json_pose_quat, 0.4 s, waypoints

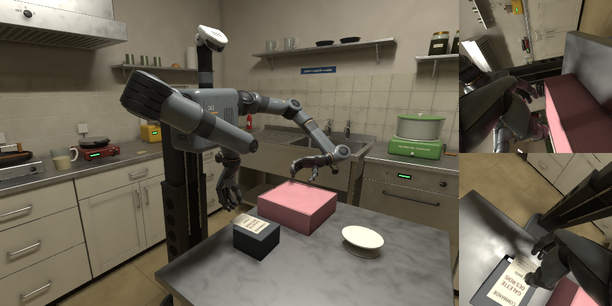R 303 -159 124, 58 -4 -81, -81 6 -58, 39, tips 16 19 124, 26 75 125, 6 75 125, -15 75 121. L 401 233 122, -9 -88 -47, 99 -3 -13, 60, tips 17 -9 123, 27 -85 124, 6 -85 124, -16 -85 121. Base. Camera 727 -779 512, -56 78 -26, 81 58 -1
{"right": {"position": [0.303, -0.159, 0.124], "rotation": [0.207, -0.648, 0.697, -0.224], "gripper": 0.039, "thumb": [0.016, 0.019, 0.124], "index": [0.026, 0.075, 0.125], "middle": [0.006, 0.075, 0.125], "ring": [-0.015, 0.075, 0.121]}, "left": {"position": [0.401, 0.233, 0.122], "rotation": [0.315, 0.592, 0.619, -0.409], "gripper": 0.060, "thumb": [0.017, -0.009, 0.123], "index": [0.027, -0.085, 0.124], "middle": [0.006, -0.085, 0.124], "ring": [-0.016, -0.085, 0.121]}, "base": [0.000, 0.000, 0.000]}

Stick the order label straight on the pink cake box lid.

{"right": {"position": [0.304, -0.160, 0.114], "rotation": [0.207, -0.648, 0.698, -0.224], "index": [0.027, 0.075, 0.125], "middle": [0.006, 0.074, 0.125], "ring": [-0.016, 0.075, 0.121]}, "left": {"position": [0.401, 0.232, 0.122], "thumb": [0.017, -0.008, 0.123], "index": [0.027, -0.084, 0.124]}}
